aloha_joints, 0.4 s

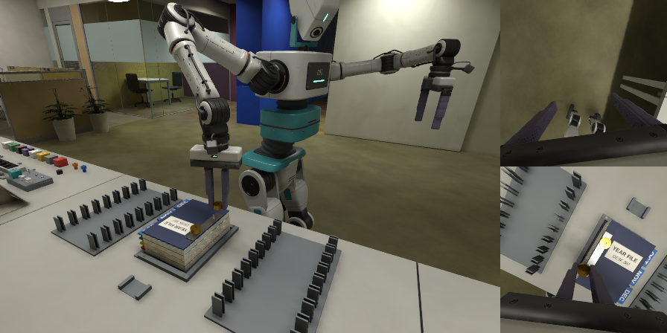R joints 43 132 -88 123 101 -45 -133, 126 -553 136, 0 0 -100, -87 -50 0, 27. L joints 101 36 -88 83 -82 100 -103, 520 201 302, 0 0 -100, 49 -87 0, 128. Torso joints 385. Base. Camera 582 -1011 512, -56 74 -38, 79 61 1
[1.755, 0.626, -1.529, 1.451, -1.439, 1.738, -1.794, 1.00, 0.746, 2.312, -1.529, 2.149, 1.755, -0.792, -2.317, 0.21, 0.385, 0.000, 0.000, 0.000]

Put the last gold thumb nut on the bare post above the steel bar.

[1.755, 0.627, -1.529, 1.452, -1.440, 1.737, -1.793, 1.00, 0.762, 2.327, -1.625, 2.155, 1.722, -0.728, -2.453, 0.14, 0.385, 0.000, 0.000, 0.000]
